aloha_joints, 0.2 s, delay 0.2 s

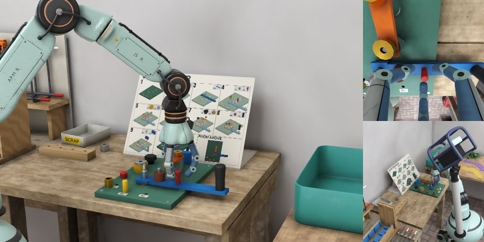R joints 48 24 98 10 50 66, 323 -374 44, -1 -1 -100, -50 -87 1, 39, tips 0 -27 146, 24 14 146, -24 14 146. Torso joints 164. Base. Camera -929 -970 570, 88 41 -26, 42 -91 -2
[0.836, 0.427, 1.717, 0.174, 0.870, 1.151, 0.28, 0.000, -0.027, 0.146, 0.024, 0.014, 0.146, -0.024, 0.014, 0.146, 0.164, 0.000, 0.000, 0.000]

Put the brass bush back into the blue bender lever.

[0.827, 0.324, 1.777, 0.167, 0.911, 1.116, 0.28, 0.000, -0.027, 0.146, 0.024, 0.014, 0.146, -0.025, 0.015, 0.146, 0.164, 0.000, 0.000, 0.000]
